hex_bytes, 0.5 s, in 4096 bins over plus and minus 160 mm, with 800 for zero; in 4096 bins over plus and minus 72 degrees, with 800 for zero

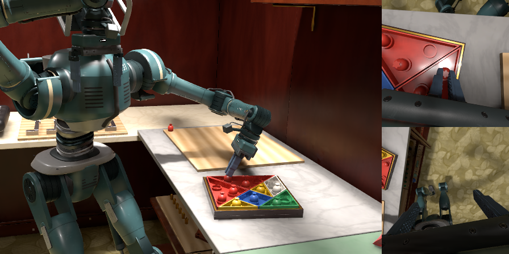R -221 200 1087, 0 100 0, -66 0 -75, 110. L 142 542 1404, -42 91 -5, -9 1 100, 11. Base. Camera 600, 1 27 96, 100 -3 0

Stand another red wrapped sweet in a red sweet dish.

8008008008008008000007F37FD81F800800800C25800800800
